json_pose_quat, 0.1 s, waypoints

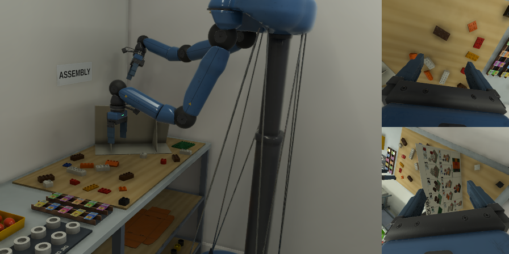R 745 -282 414, 10 48 -87, 58 -74 -34, 94. L 518 257 205, 0 0 -100, 0 100 0, 94. Base. Camera -311 1696 690, 31 -92 -25, -94 -33 6
{"right": {"position": [0.745, -0.282, 0.414], "rotation": [0.223, -0.924, -0.285, -0.125], "gripper": 0.094}, "left": {"position": [0.518, 0.257, 0.205], "rotation": [0.000, 0.000, -1.000, 0.000], "gripper": 0.094}, "base": [0.000, 0.000, 0.000]}

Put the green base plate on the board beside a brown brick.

{"right": {"position": [0.730, -0.287, 0.401], "rotation": [0.199, -0.895, -0.373, -0.140]}, "left": {"position": [0.518, 0.257, 0.206]}, "base": [0.000, 0.000, -0.001]}
